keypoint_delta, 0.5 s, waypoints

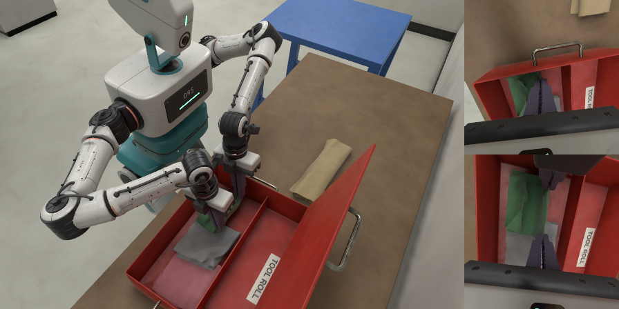R -33 824 440, 17 99 -2, 84 -15 -52, 4. L 28 823 543, 9 98 -16, 84 -16 -52, 3. Base. Camera 904, 0 76 65, 100 -1 0

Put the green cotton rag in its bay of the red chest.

R528541483497500502490503507 L529541483489503507496500503 B500500500
